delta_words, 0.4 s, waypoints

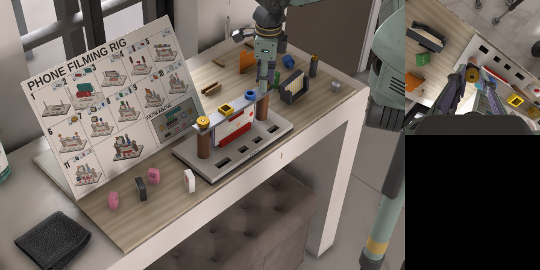R 154 885 1162, 1 100 0, -23 0 -97, 27. Base. Camera 1039, 0 68 74, 100 0 0

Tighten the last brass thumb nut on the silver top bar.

R up 1 away 1 cw 53 close 10 B500500500
